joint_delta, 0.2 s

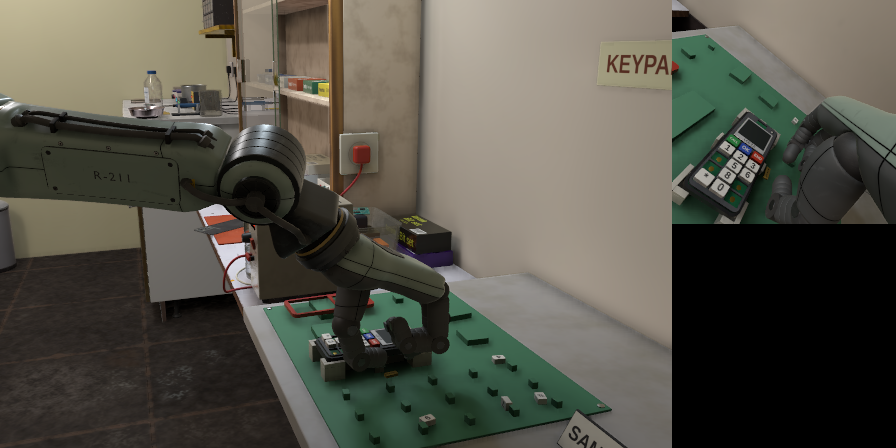R joints 6 -11 95 20 -46 -30, 507 26 20, 8 2 -100, 96 27 8, 7, tips 22 37 129, 24 75 130, 8 52 89, -13 48 79. Torso joints 826. Base. Camera 397 -592 342, 7 96 -26, 100 -8 -1

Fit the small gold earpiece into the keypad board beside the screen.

R490500491495511509499t500500500i500500500m500500500r500500500 B500500500
